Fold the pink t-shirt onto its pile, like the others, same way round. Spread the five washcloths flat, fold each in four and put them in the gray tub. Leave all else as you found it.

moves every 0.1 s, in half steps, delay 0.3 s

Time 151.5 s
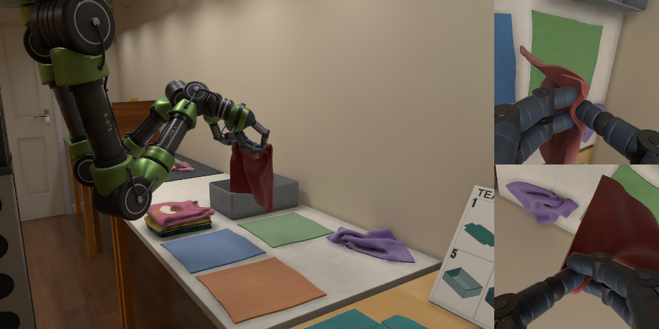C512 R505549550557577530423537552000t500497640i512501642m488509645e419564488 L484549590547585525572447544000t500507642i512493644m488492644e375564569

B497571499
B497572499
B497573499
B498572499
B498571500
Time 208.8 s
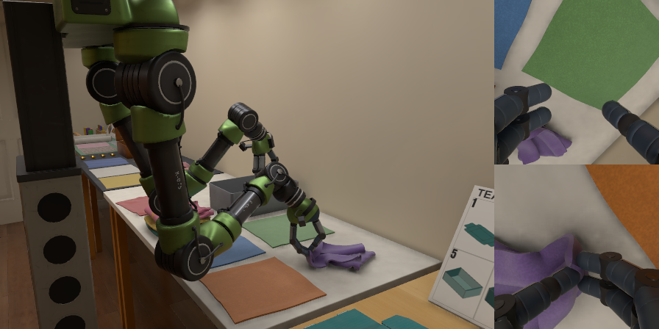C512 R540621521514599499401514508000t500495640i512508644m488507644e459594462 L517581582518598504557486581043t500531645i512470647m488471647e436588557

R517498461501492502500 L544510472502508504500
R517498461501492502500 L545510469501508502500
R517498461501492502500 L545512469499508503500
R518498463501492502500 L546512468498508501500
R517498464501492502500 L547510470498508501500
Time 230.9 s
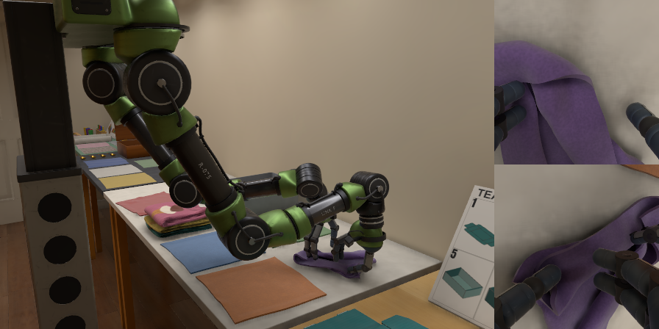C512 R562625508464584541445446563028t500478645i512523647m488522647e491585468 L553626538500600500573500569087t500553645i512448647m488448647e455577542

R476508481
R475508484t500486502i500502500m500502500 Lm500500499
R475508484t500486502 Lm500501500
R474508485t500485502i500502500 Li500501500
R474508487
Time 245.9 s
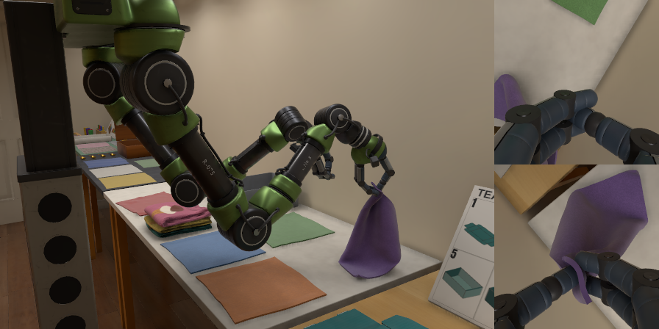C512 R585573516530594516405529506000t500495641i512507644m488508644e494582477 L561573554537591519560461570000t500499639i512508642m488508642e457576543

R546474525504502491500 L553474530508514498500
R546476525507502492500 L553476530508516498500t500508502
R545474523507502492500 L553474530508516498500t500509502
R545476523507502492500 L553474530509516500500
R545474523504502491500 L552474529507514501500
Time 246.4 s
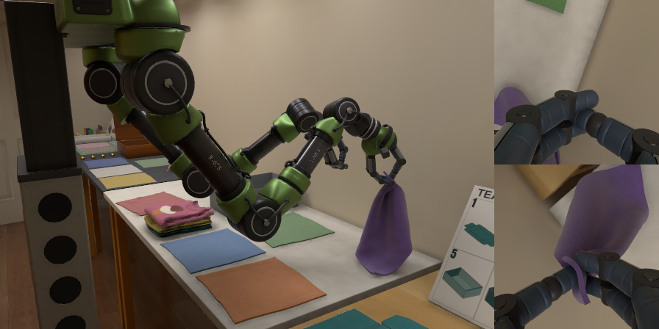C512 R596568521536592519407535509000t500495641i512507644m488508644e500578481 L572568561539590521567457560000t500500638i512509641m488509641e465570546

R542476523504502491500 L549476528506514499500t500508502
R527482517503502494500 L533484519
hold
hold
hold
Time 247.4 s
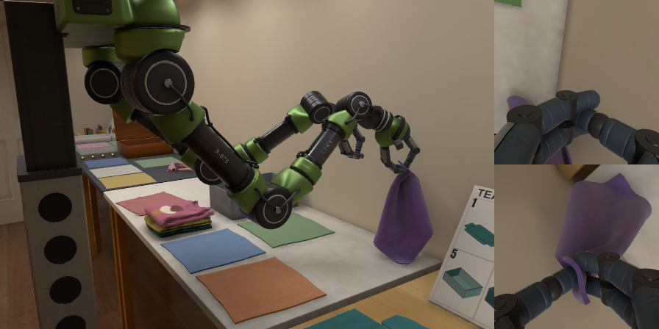C512 R606563526541588522409540512000t500495641i512507644m488508644e506573484 L584563567542588521573454550000t500501637i512510641m488510641e472563549

hold
hold
hold
hold
hold
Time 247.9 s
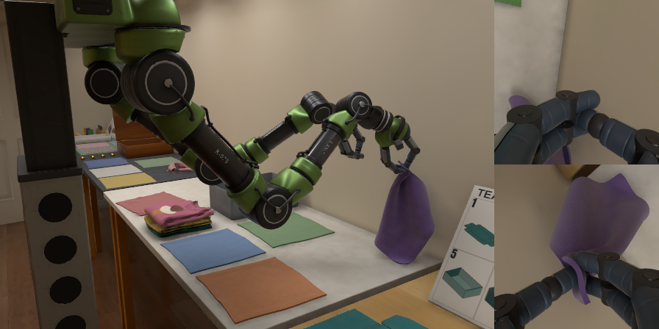C512 R606563526541588522409540512000t500495641i512507644m488508644e506573484 L584563567542588521573454550000t500501637i512510641m488510641e472563549

hold
hold
hold
hold
hold
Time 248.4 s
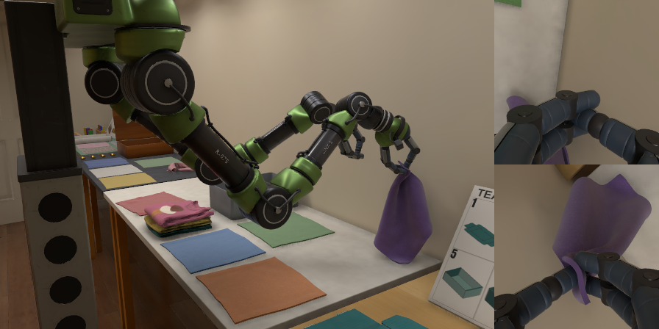C512 R606563526541588522409540512000t500495641i512507644m488508644e506573484 L584563567542588521573454550000t500501637i512510641m488510641e472563549

hold
hold
hold
hold
hold
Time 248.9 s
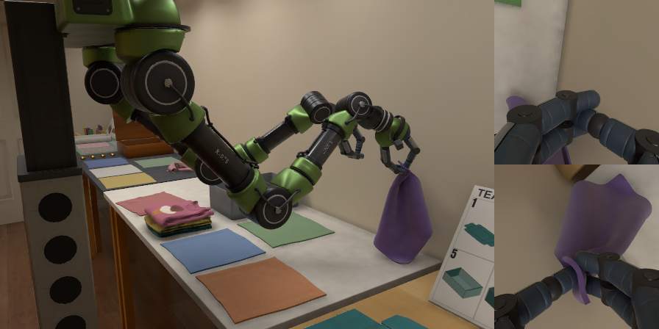C512 R606563526541588522409540512000t500495641i512507644m488508644e506573484 L584563567542588521573454550000t500501637i512510641m488510641e472563549

hold
hold
hold
R485492497 L478512498494504501500t500506502i500484508m500484508
R472484495501500497500 L460526497485508501500t500510502i500481508m500481508
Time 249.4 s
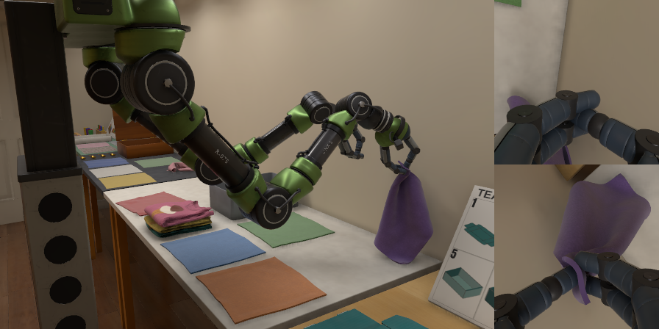C512 R606563526541588522409540512000t500495641i512507644m488508644e506573484 L584563567542588521573454550000t500501637i512510641m488510641e472563549

R462478493 L446538497479512503500t500521504i500472508m500475508
R459474495501500497500 L444540498476514502500t500519504i500475508
R459474495501500497500 L444540498475514504500t500527505i500467509m500470509
R460476494501500497500 L445542496475514504500t500519504i500473510m500473510
R459478492 L445542496475514504500t500528506i500468511m500468511
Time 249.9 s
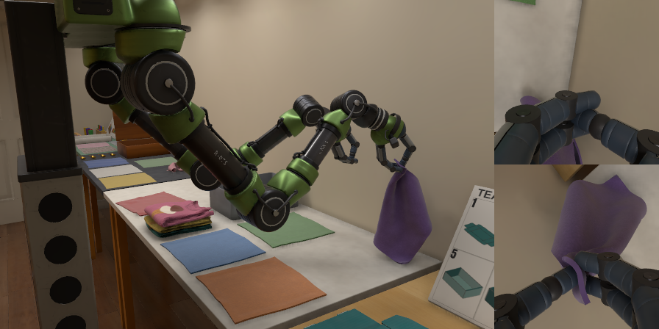C512 R601560525543588522410541512000t500495641i512507644m488508644e504574483 L577569566542590510577459550000t500502635i512510639m488510639e466569552

R459478492501500497500 L445542496476512502500t500520506i500469512m500469512
R459482492 L451546495476512502500t500528506i500462512m500462512
R459488491503500496500 L460550490474510503500t500517504i500472509m500473509
R457494492 L466552489474510503500t500513502i500483501m500484501
R457496492 L468554488474510503500t500507503
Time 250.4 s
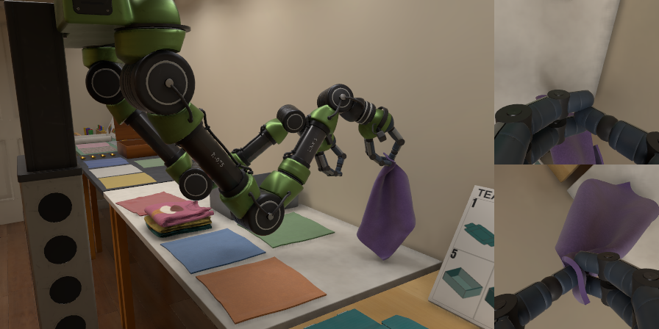C512 R593556524544587523410543512000t500495641i512507644m488508644e500577483 L566578564540591490582470549016t500520639i512486647m488486647e456577556

R457496492502500499500 L469552489475510500500t500514503i500486499m500486499
R457496492501500497500 L468552488475510500500t500505502i500495499m500494499
R457496492501500497500 L468554488473508501500t500510502i500490499m500489499
R460496490501500497500 L471550488476508502500t500514501i500485499m500485499
R471496493 L479536491482506501500t500513501
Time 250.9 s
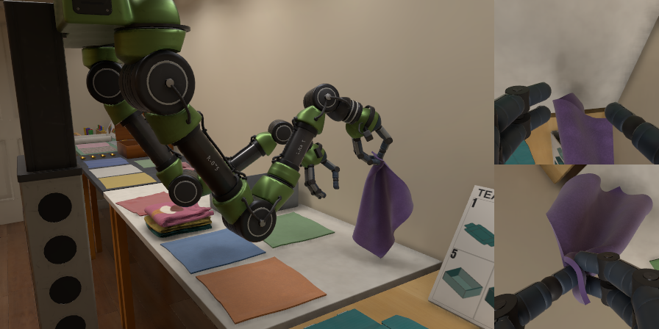C512 R584555522546586524411544513000t500495641i512507644m488508644e495580481 L559590561537588470586480547053t500536643i512466648m488466648e447583559

hold
hold
Lt500501501
Lt500500501
Lt500499501i500500499m500500499
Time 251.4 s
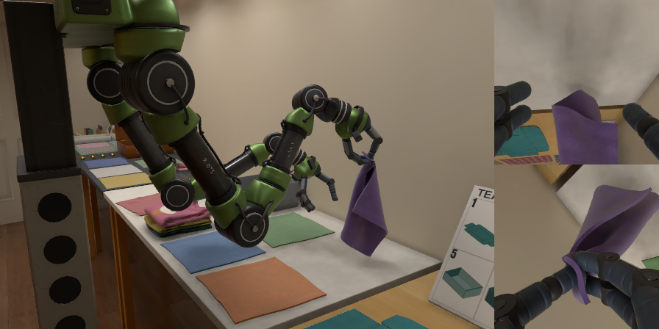C512 R579554521547585524412545513000t500495641i512507644m488508644e492582480 L556597559535584458588486546080t500550644i512452647m488452647e442585560

hold
hold
hold
hold
hold
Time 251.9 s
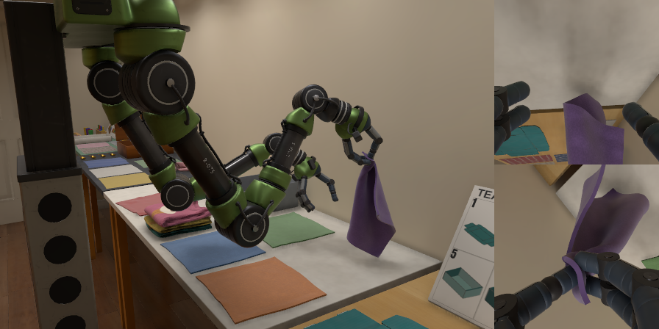C512 R579554521547585524412545513000t500495641i512507644m488508644e492582480 L556597559535584458588486546080t500549646i512452646m488452646e442585560

hold
hold
hold
hold
hold
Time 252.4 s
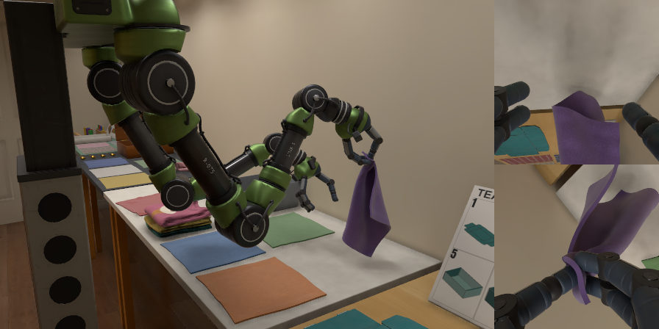C512 R579554521547585524412545513000t500495641i512507644m488508644e492582480 L556597559535584458588486546080t500549646i512452646m488452646e442585560

hold
hold
hold
hold
hold
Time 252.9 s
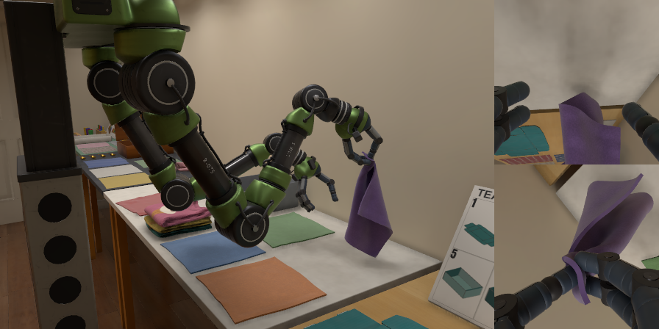C512 R579554521547585524412545513000t500495641i512507644m488508644e492582480 L556597559535584458588486546080t500549646i512452646m488452646e442585560

hold
hold
hold
hold
hold
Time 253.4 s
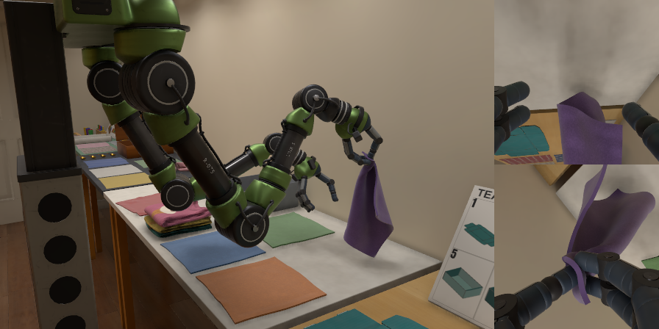C512 R579554521547585524412545513000t500495641i512507644m488508644e492582480 L556597559535584458588486546080t500549646i512452646m488452646e442585560

hold
R499498498507508501500
R503500496515518503500
R505500497521524505500
R505500497523528505500
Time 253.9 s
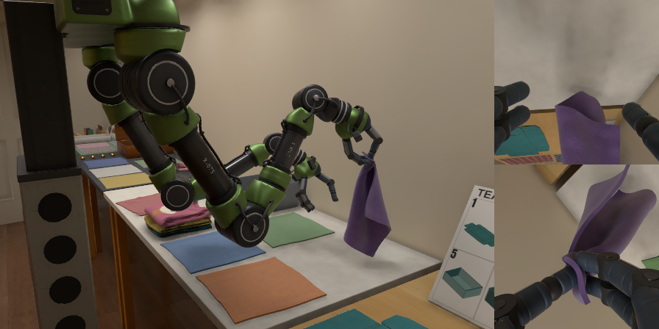C512 R579554521547585525412545514000t500495641i512507644m488508644e492582480 L556597559535584458588486546080t500549646i512452646m488452646e442585560

R505500497523528504500
R505500497523528504500
R505500497523526504500
R504500495523526505500
R504500495523528505500
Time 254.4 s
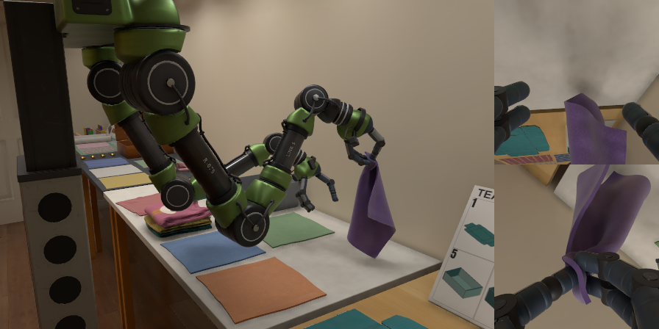C512 R581555520549582529415537538000t500495641i512507644m488508644e492582481 L556597559535584458588486546080t500549646i512452646m488452646e442585560

R504500495523528505500
R504500498521528505500
R505500497521526505500i500482490
R505502497521526505500
R505500497523526505500
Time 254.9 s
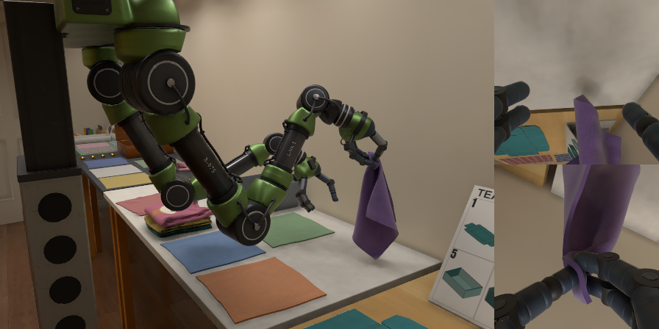C512 R582555519552579533424526560000t500495641i512506644m488508644e493581481 L556597559535584458588486546080t500549646i512452646m488452646e442585560

R504500495523528505500
R504500495523528505500
R505500497523528505500
R504500498523526504500
R504500498521526505500
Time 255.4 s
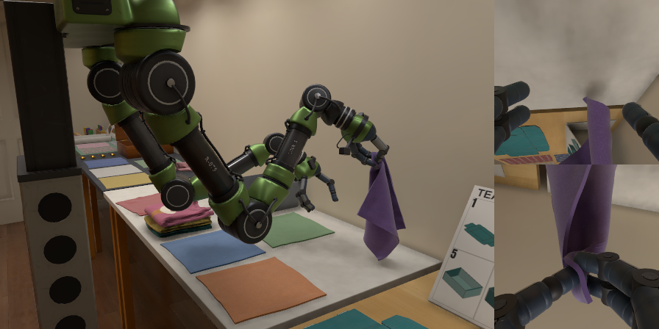C512 R584556519556575535437511577000t500496640i512506644m488508644e494581482 L556597559535584458588486546080t500549646i512452646m488452646e442585560

R504500498521526505500
R505500497522528506500
R505502497523528505500
R504502495523526505500
R504500495523526505500
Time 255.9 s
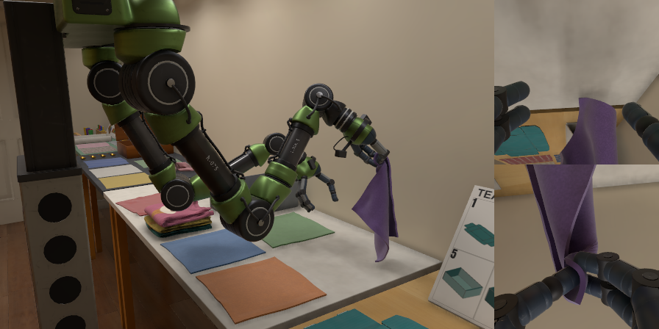C512 R586556519560571535454495588000t500496640i512506644m488508644e495580483 L556597559535584458588486546080t500549646i512452646m488452646e442585560

R504500498523526505500
R504500498521526505500
R502500499515518503500
hold
hold
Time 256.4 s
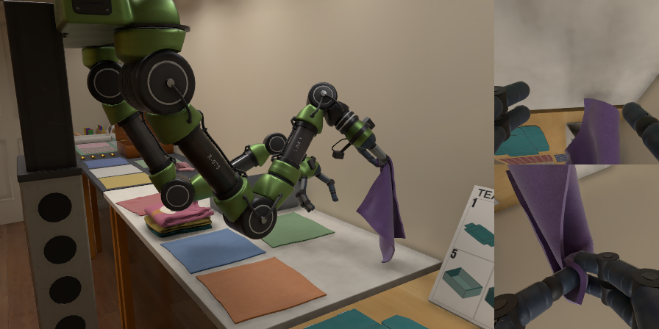C512 R587557518565568535472478594000t500496640i512506644m488508645e497578483 L556597559535584458588486546080t500549646i512452646m488452646e442585560

hold
hold
hold
hold
hold
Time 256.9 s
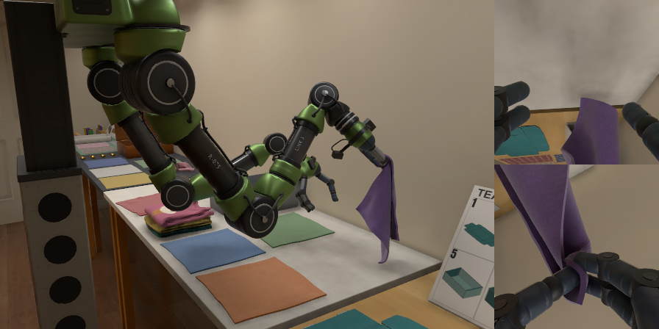C512 R587557518565567535476474594000t500496640i512506644m488508645e497578484 L556597559535584458588486546080t500549646i512452646m488452646e442585560

hold
hold
hold
hold
hold
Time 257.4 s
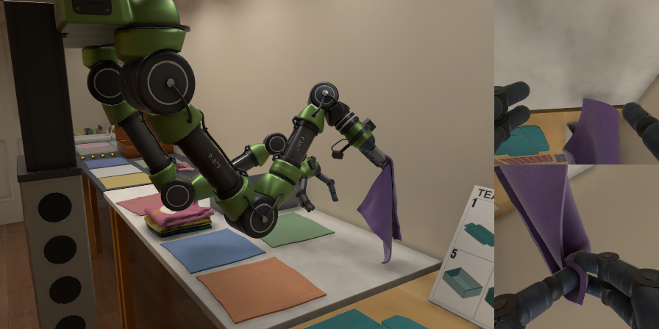C512 R587557518565567535476474594000t500496640i512506644m488508645e497578484 L556597559535584458588486546080t500549646i512452646m488452646e442585560

hold
hold
hold
hold
hold
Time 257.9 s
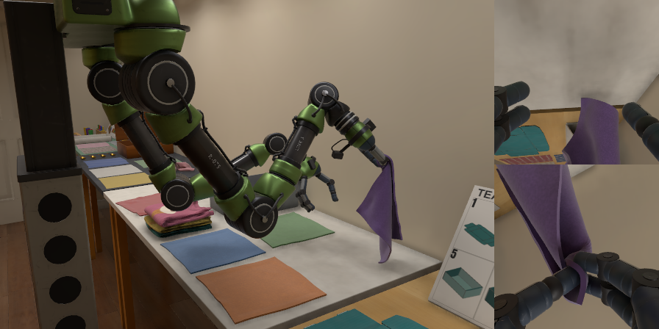C512 R587557518565567535476474594000t500496640i512506644m488508645e497578484 L556597559535584458588486546080t500549646i512452646m488452646e442585560

hold
hold
hold
hold
hold
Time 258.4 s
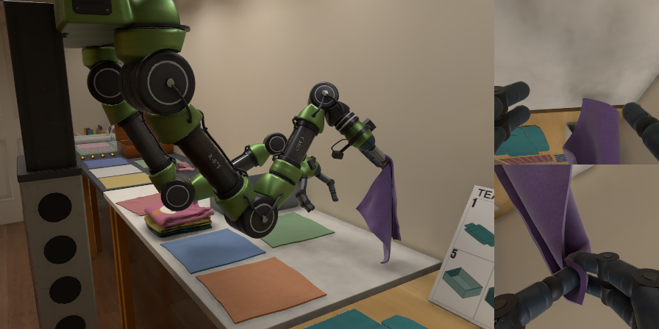C512 R587557518565567535476475594000t500496640i512506644m488508645e497578484 L556597559535584458588486546080t500549646i512452646m488452646e442585560

hold
hold
hold
L504492486494502497500t500499500i500502500m500501500
L510486472486502492500t500494500i500505500m500505500
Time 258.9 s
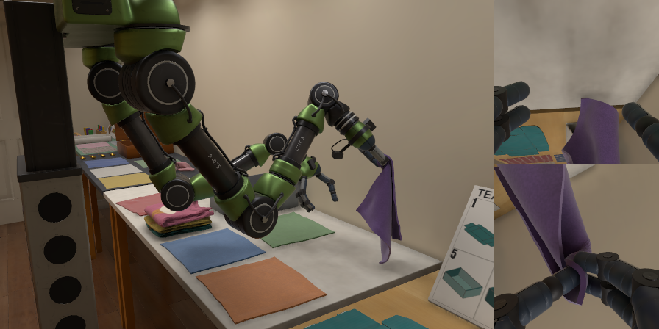C512 R587557518565567535476475594000t500496640i512506644m488508645e497578484 L556597559535584458588486546080t500549646i512452646m488452646e442585560

L515482460480504488500t500497500i500503500m500503500
L516480457479504486500t500492499i500507500m500507500
L516480457479504486500t500499500i500501500m500501500
L516478457479504486500t500492499i500507500m500506500
L517480456479504486500t500500501i500501500m500501500
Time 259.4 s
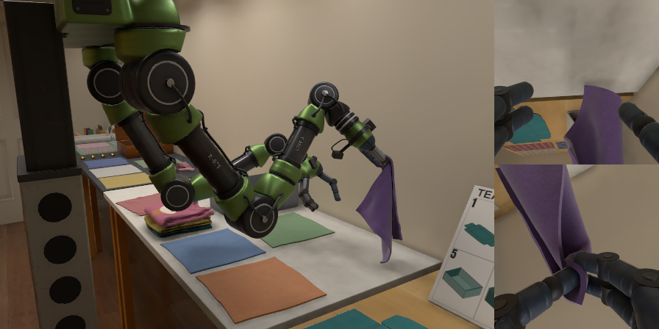C512 R587557518565567535476474594000t500496640i512506644m488508645e497578484 L558594554539577450588485545072t500545645i512456646m488456646e442585560

L517480456478504485500t500499500
L517480456478504485500i500500501m500501500
L516480457477504487500m500501500
L516478457477504487500t500495500i500504500m500504500
L515480460480504488500t500499500i500502500m500502500
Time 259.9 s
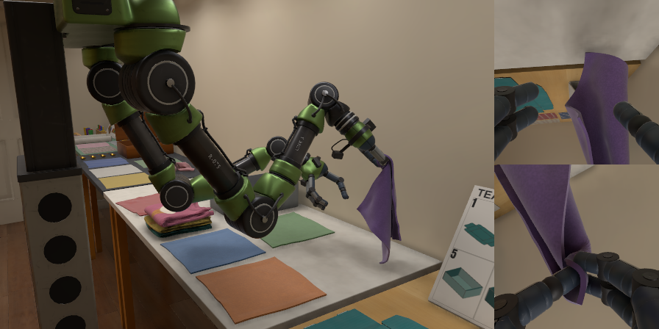C512 R587557518565567535476474594000t500496640i512506644m488508645e497578484 L563590544544564438588483545065t500541645i512459646m488459646e442585559

L510486472485502490500t500494500i500504500m500504500
Lt500501500i500499500m500500501
L500496496i500499500
Lm500499500
hold
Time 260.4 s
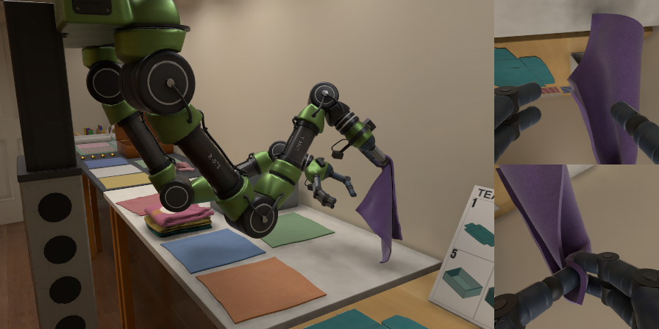C512 R587557518565567535476474594000t500496640i512506644m488508645e497578484 L566586537547552429587482545058t500537645i512462647m488462646e442585558

hold
L505502488t500499500i500501500m500501500
L510504476t500493500i500505500m500505500
L517506468t500497500i500503500m500503500
L518506465t500492499i500506499m500506499
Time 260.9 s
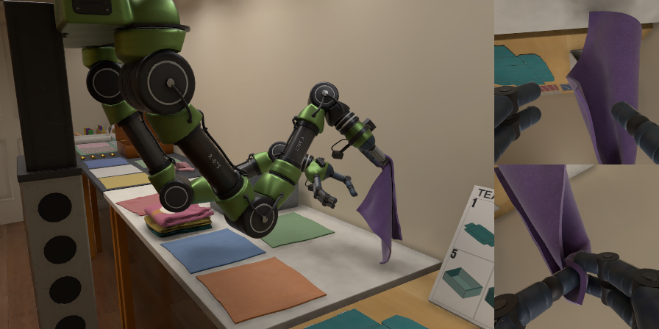C512 R587557518565567535476474594000t500496640i512506644m488508645e497578484 L566586536548552429587482545061t500540645i512461647m488461647e442585558

L518506465t500482496i500514498m500514498
L518506465t500499500i500501500m500501500
L516506466t500494500i500506500m500506500
L517506468t500505502i500499501m500499501
L518506465
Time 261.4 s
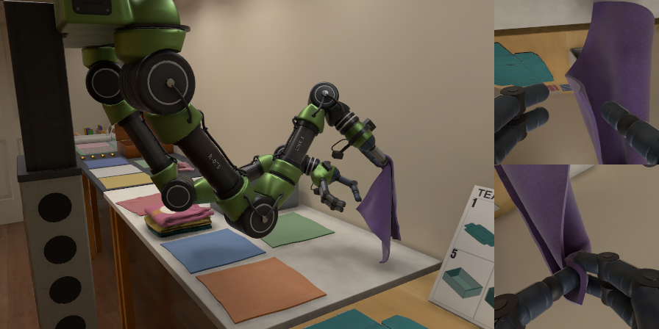C512 R587557518565567535476474594000t500496640i512506644m488508645e497578484 L570588529547552429587482545036t500525643i512472646m488472646e445584555

L518506465t500501501i500502501m500501501
L518506465t500496500i500502500m500502500
L515506469t500499500
L511504478m500501500
hold
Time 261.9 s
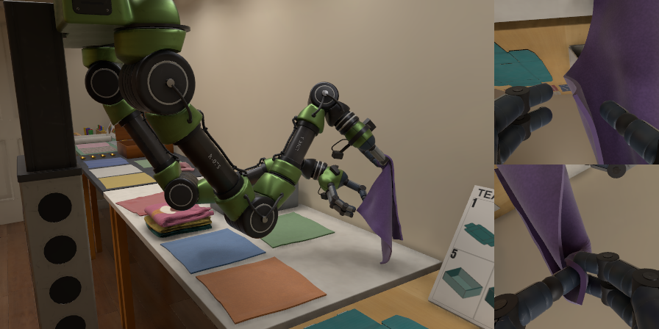C512 R587557518565567535476474594000t500496640i512506644m488508645e497578484 L575590522547552429587482545038t500528645i512472647m488472647e448582553

hold
hold
Lt500494499i500504499m500505499
Lt500498500i500502500m500502500
Lt500492498i500506499m500507499
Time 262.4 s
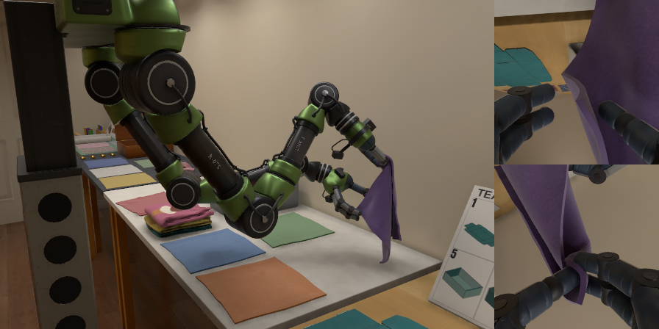C512 R587557518565567535476474594000t500496640i512506644m488508645e497578484 L576591519548552429587482545038t500528645i512473646m488473647e449581552

Lt500498500i500502500m500502500
Lt500495499i500503499m500504499
Lt500489497i500509498m500509498
Lt500500501i500500501m500501500
Lt500491497i500507498m500508498
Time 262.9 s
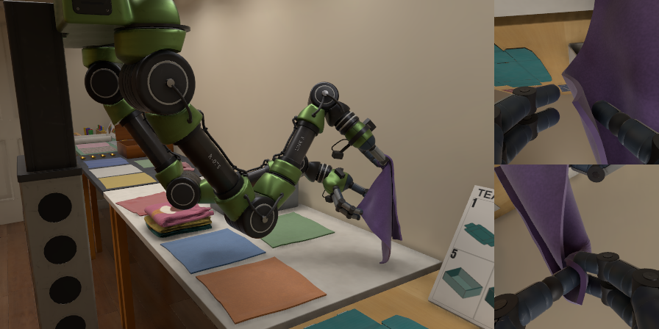C512 R587557518565567535476474594000t500496640i512506644m488508645e497578484 L576591519548552429587482545027t500522644i512477646m488478646e449581552

Lt500505503i500498502m500497502
Lt500501502i500502501m500500501
Lt500499500i500501500m500501500
Lt500498501i500502501m500502501
Lt500495498i500503499m500503499
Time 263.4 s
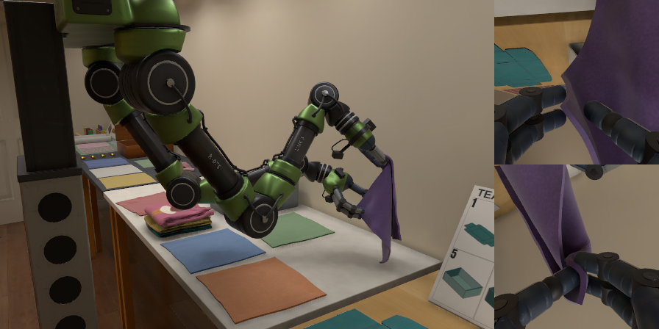C512 R587557518565567535476474594000t500496640i512506644m488508645e497578484 L576591519548552429587482545019t500518645i512481646m488482646e449581552

Lt500487495i500510497m500510497
Lt500498499i500502499m500502499
Lt500496499i500504499m500504499
Lt500497499i500504499m500504499
Lt500494498i500505499m500505499
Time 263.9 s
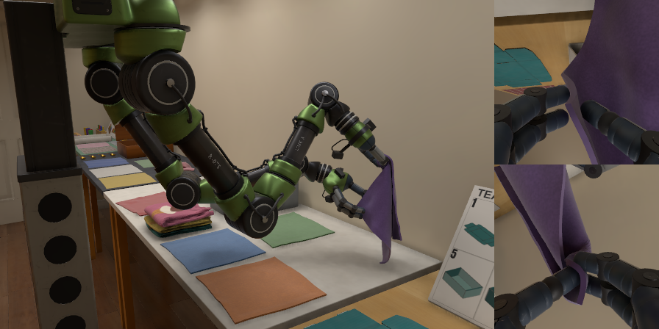C512 R587557518565567535476474594000t500496640i512506644m488508645e497578484 L576591519548552429587482545002t500508642i512489644m488489644e449581552

Lt500487494i500511496m500511496
Lt500484491i500513494m500514494
Lt500479487i500518491m500518491
Lt500479487m500518491
Lt500479487i500518492m500518491
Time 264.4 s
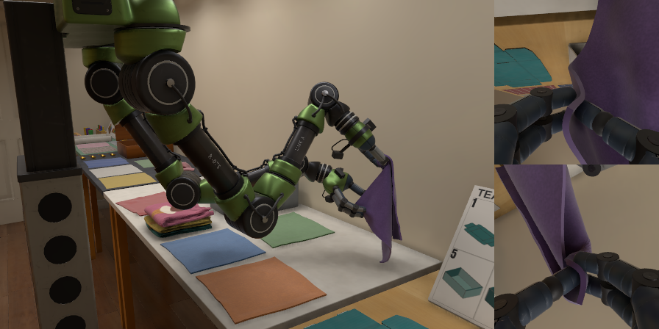C512 R587557518565567535476474594000t500496640i512506644m488508645e497578484 L576591519548552429587482545000t500506641i512492644m488492644e449581552

hold
Lt500479487m500518491
Li500517491
hold
hold
Lm500518491
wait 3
R501500502500502500500 L496496518507498501500
R506502506 L496494534514498501500
R509504509503502501500 L496492548521496500500
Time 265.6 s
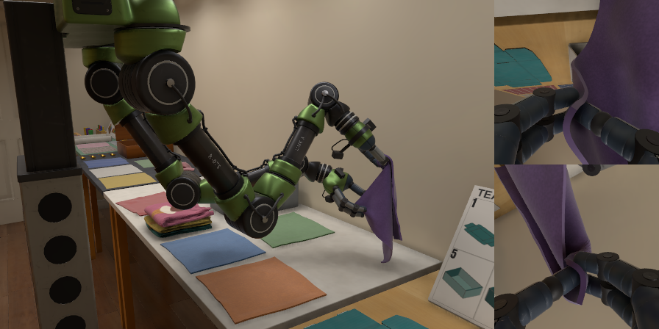C512 R587557518565567535476474594000t500496640i512506644m488508645e497578484 L576591519548552429587482545000t500505641i512493644m488493644e449581552

R509504509503502501500 L496492552521496500500
R508504507503502501500 L496492552522496499500
R508502507503504501500 L496492552522496499500
R511504508 L497486549522496499500
R511504508503502501500 L499482548521494500500
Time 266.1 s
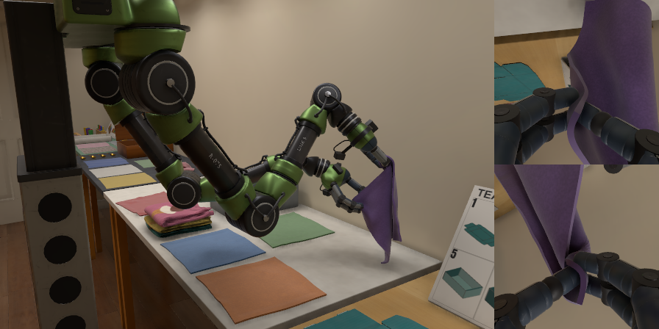C512 R590558519565567535478473594000t500496640i512506644m488508645e498577484 L576590528549561437586477545000t500505641i512493644m488494644e450581553

R509504509503502501500 L498476547521494500500
R508504507503502501500 L498478547521494500500
R508504507503504501500 L498476547521494500500
R509504509503504501500 L500476546521494500500
R511504508 L501470543521494500500i500517491
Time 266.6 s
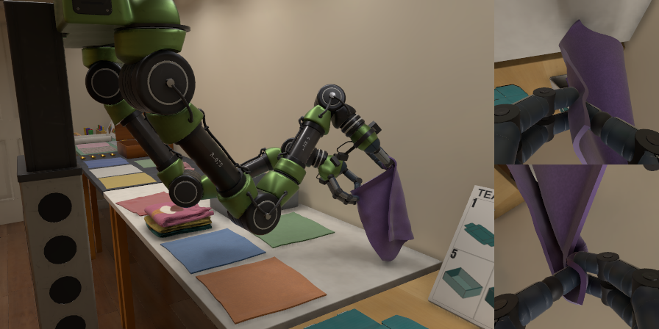C512 R592559521566567535480471594000t500496640i512506644m488508645e499576485 L576587539551570450585470544000t500505641i512493644m488494644e451581555

R511504508503502501500 L501466540522492499500
R510504506503502501500 L503464539522492499500
R510502506504502503500 L504464537521492500500
R510504506503502501500 L504462537520492498500
R510504506503502501500 L504460537521492500500
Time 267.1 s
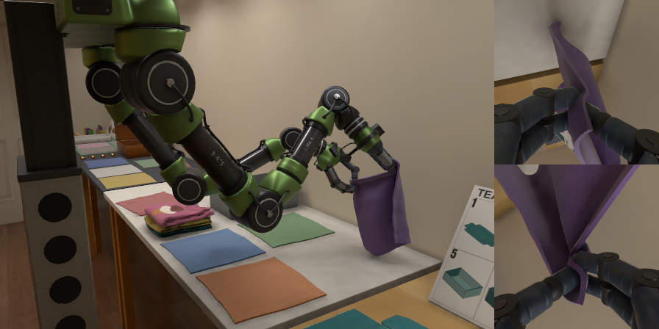C512 R595560523566567534482469594000t500496640i512506644m488508645e501575486 L577581549553577464582463543000t500504641i512493644m488494644e453579556

R508504507503504501500 L506460531521492500500
R508504507503504501500 L508456527521492500500
R510504506503504501500 L511454524520492498500
R511504508503502501500 L511452524520492498500
R511504508503502501500 L511450521520492498500
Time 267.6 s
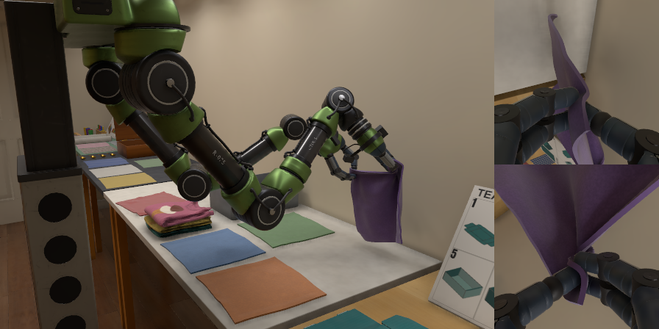C512 R597562524566567535485467593000t500496640i512506644m488508644e502574486 L579573556555581479580457542000t500504641i512493644m488494644e458576556

R509504509503502501500 L511454519520492498500
L505468513513494500500
hold
hold
L498496501
